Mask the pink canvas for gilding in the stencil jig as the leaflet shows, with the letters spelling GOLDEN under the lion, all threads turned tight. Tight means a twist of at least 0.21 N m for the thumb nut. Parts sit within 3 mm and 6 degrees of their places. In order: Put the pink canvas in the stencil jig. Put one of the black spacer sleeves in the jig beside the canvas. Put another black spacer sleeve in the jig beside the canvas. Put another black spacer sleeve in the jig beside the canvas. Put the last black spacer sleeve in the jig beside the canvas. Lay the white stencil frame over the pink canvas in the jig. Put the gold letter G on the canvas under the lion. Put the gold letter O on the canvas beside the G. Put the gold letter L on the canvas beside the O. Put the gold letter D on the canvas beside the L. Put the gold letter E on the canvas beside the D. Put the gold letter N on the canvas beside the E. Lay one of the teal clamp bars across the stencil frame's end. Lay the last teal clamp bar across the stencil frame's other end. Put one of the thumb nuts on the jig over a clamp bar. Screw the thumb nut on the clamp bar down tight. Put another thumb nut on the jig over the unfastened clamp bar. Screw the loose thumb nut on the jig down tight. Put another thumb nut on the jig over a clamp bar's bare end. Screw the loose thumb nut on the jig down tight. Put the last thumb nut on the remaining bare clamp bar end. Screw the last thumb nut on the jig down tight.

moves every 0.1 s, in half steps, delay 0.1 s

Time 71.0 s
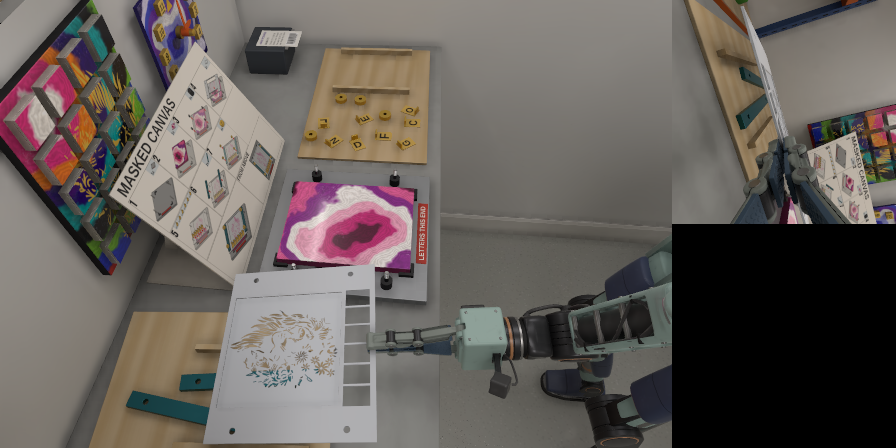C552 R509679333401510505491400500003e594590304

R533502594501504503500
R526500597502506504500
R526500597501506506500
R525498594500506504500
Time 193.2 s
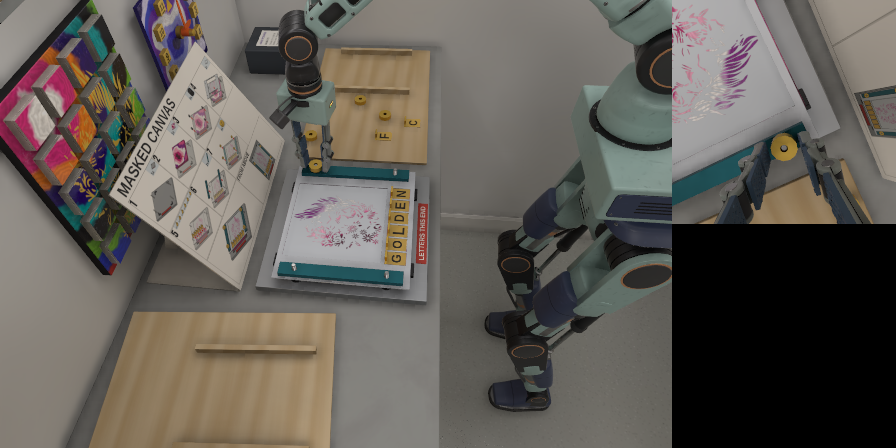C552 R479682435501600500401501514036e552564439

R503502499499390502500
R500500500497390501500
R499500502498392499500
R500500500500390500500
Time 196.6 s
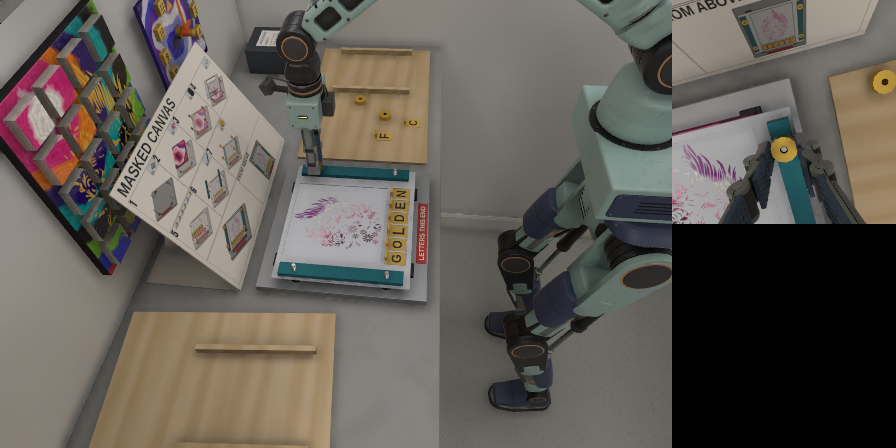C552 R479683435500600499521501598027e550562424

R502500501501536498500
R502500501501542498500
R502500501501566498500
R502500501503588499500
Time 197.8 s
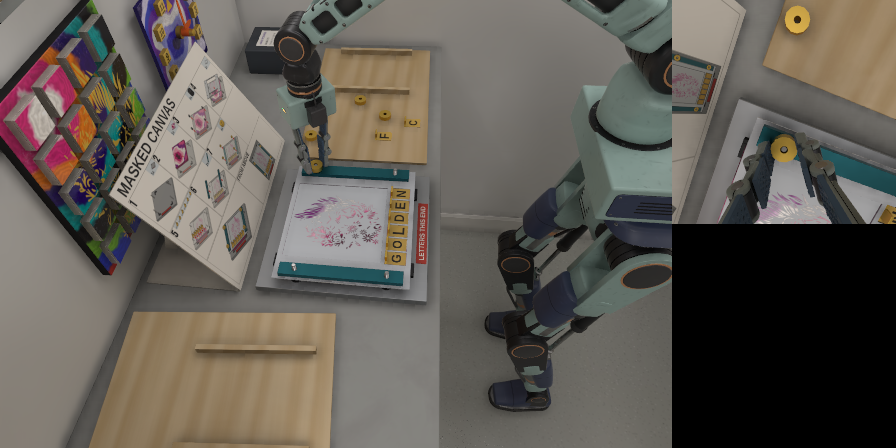C552 R479683435501600499589500546027e549563416

R502498501501516498500
R502498501501526498500
R502498501500530500500
R502498501500530500500
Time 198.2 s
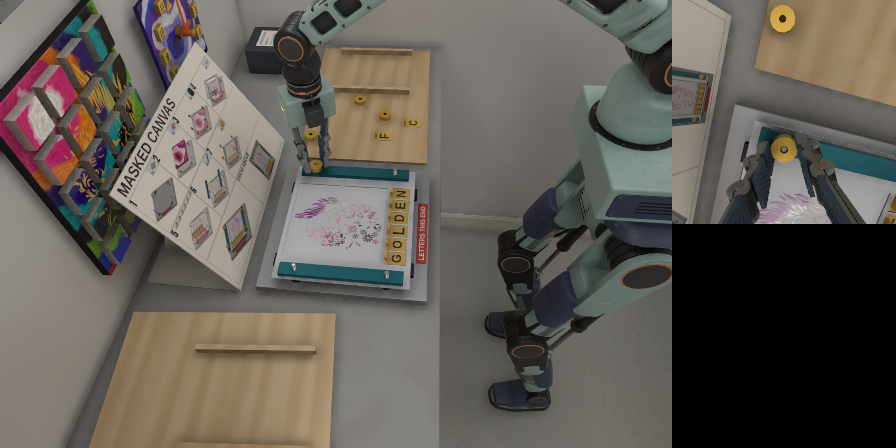C552 R479683435501600499595499531027e549563415

R502498501501530498500
R500498500501530498500
R500498500500530500500
R502498501502530501500
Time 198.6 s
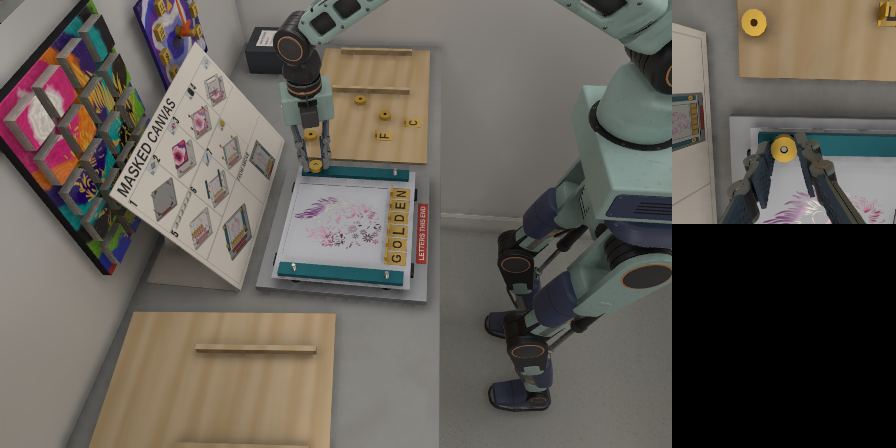C552 R479683435501600499600499509027e548564413

R502498501502530501500
R500498500501530498500
R500498500501522498500
R500498500500514500500
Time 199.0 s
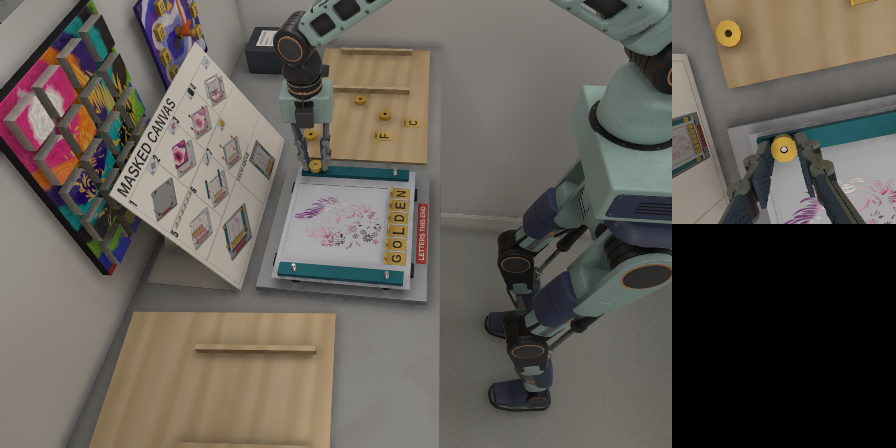C552 R479683435501600500599499487027e548565411

R500500500500500500500
hold
R500500500500496500500
hold
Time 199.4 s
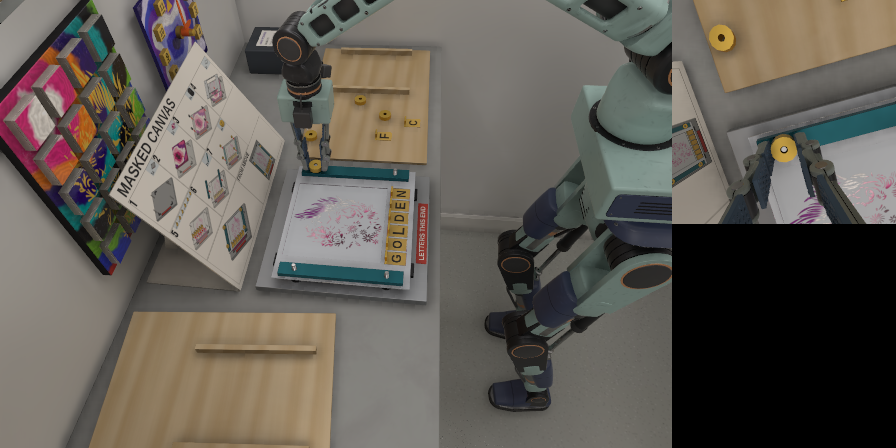C552 R479683435501600500599499486027e548565411

hold
R500500500500514500500
R500500500500528500500
R500500500500522500500
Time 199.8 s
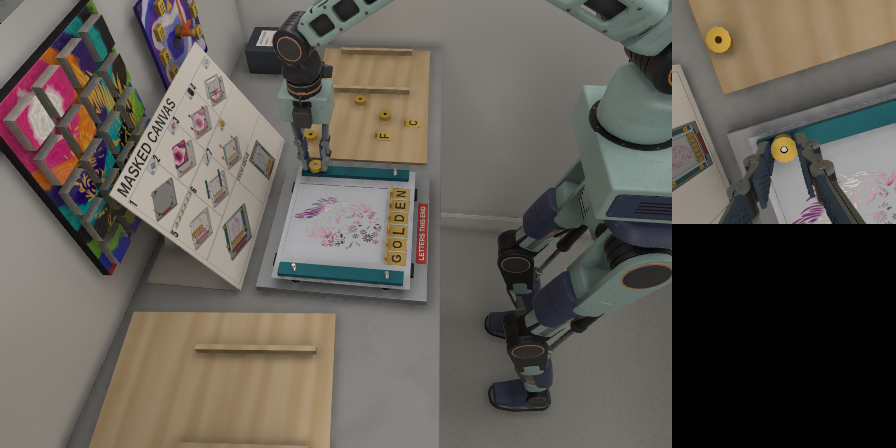C552 R479683435501600500597499477027e548565410

hold
hold
R500500500500512500500
R500500500500520500500
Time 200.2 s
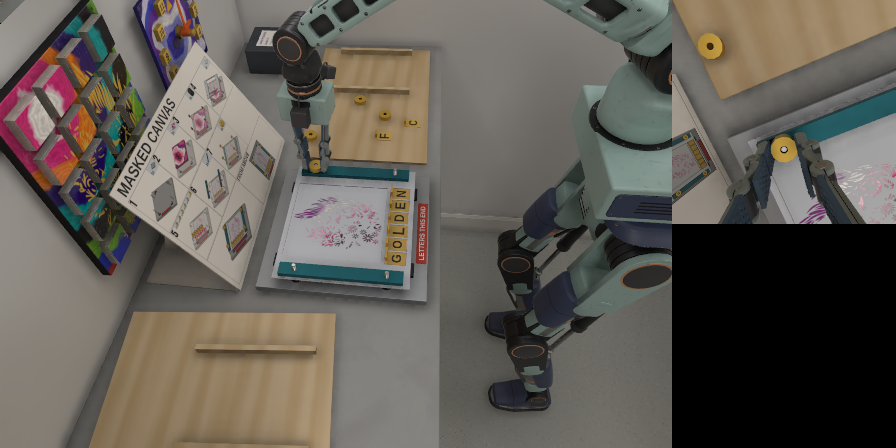C552 R479683435501600499596499471027e548565409

R500500500500516500500
hold
hold
R500500500500502500511
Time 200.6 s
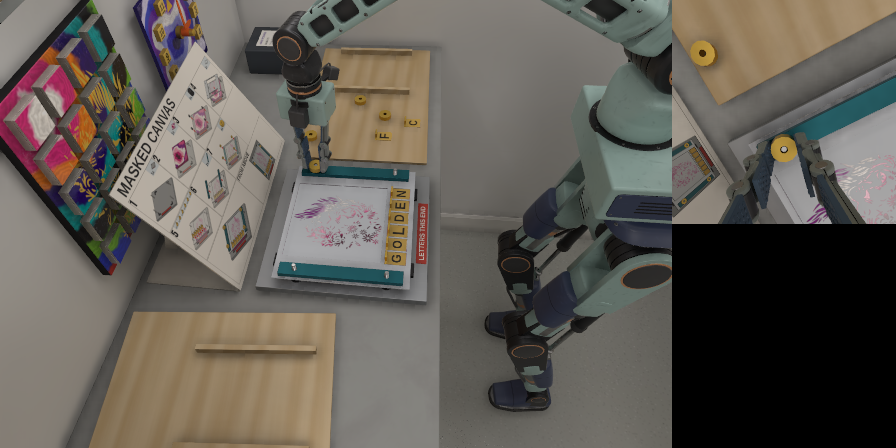C552 R479683435501600499594499465027e548565409

hold
hold
hold
R500496500
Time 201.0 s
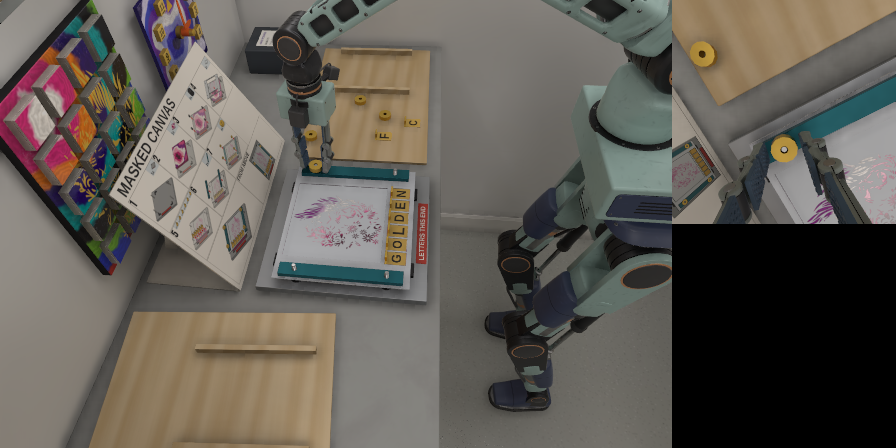C552 R479683435501600499594499465038e548565409

R500482507500492500500
R499468516500478500500
R496474536500452500500
R493492552500430500500
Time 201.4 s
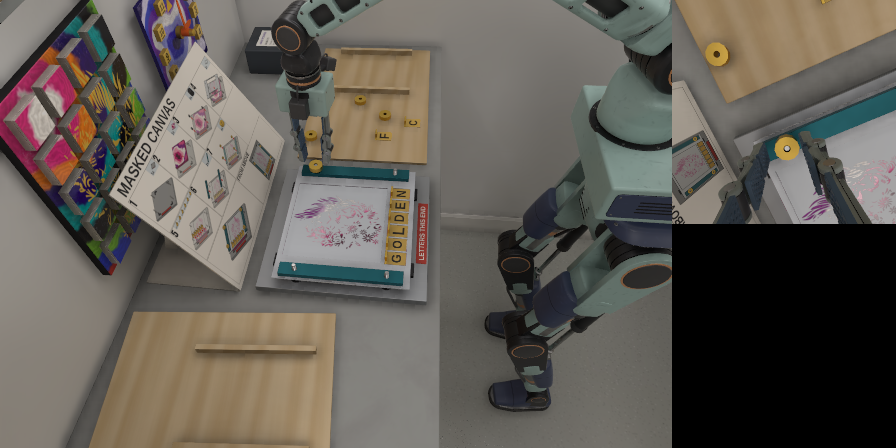C552 R479678439501600500599499483038e549563412

R491500563500420500500
R493500564500416500500
R494500562500416500500
R494500562499416502500
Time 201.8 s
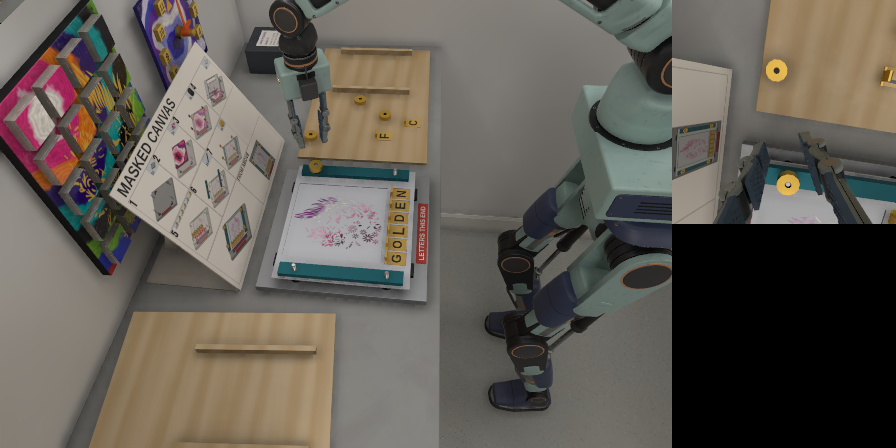C552 R477678453501600500590499543038e548565424

R493500564499416502500
R493500564499416502500
R493510560500418500500
R494518553500426500500
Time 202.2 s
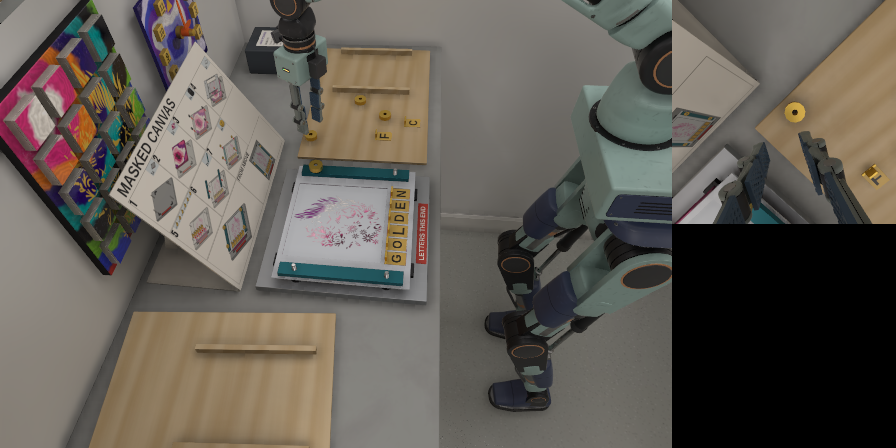C552 R476678466500600500548500588038e548569437

R495530537500450500500
R497536519500474500500
R498528503
R499510502501498503500
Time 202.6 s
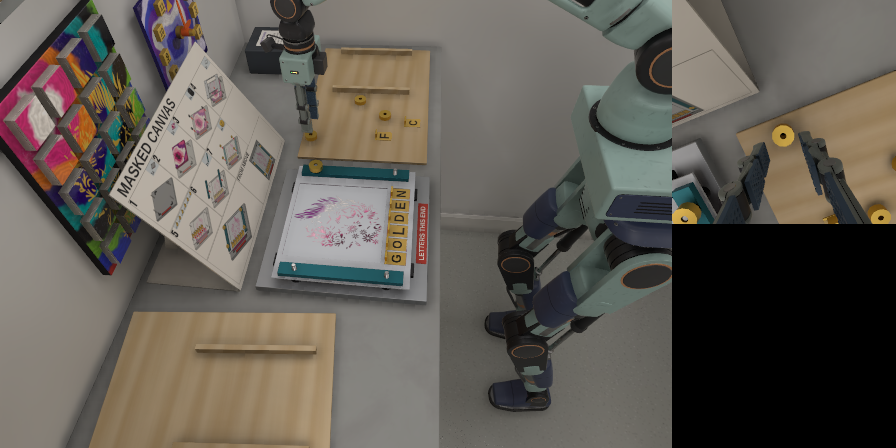C552 R475685472501600499525500597038e547574442

hold
hold
hold
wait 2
R498518499501500498500
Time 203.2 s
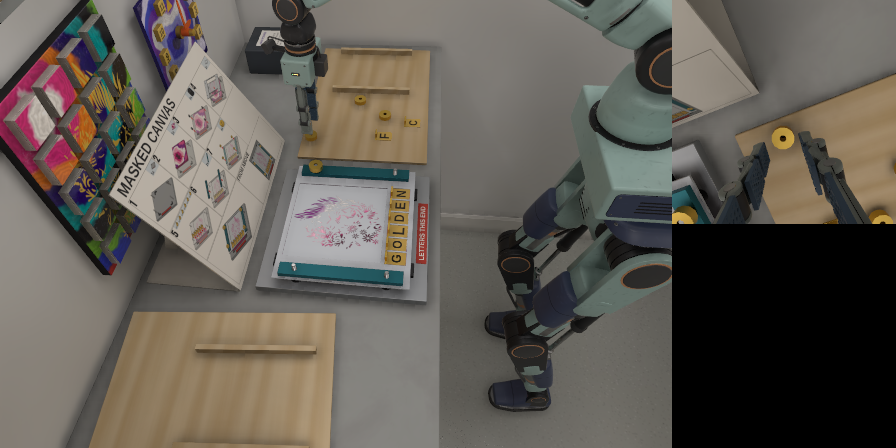C552 R475685472500600500525500597038e547574442

R497536498
R498544499
R499534502500500500500
R500520500
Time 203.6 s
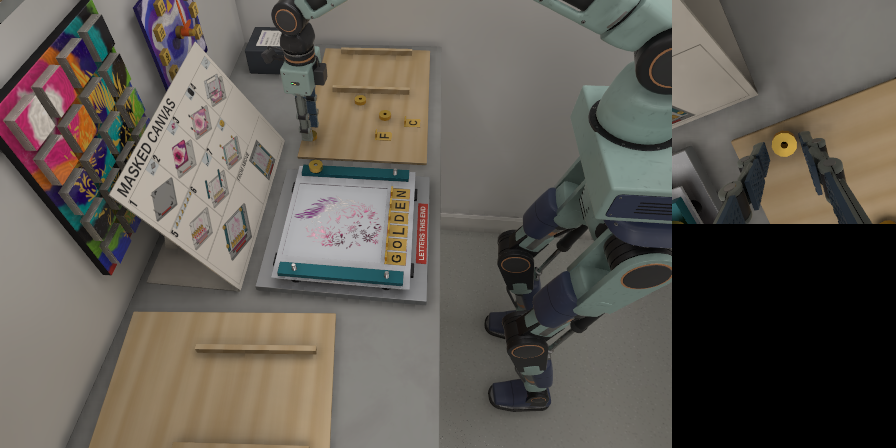C552 R475692471501600500525500597038e545579442

R500506500500500500481
hold
R500500500
hold
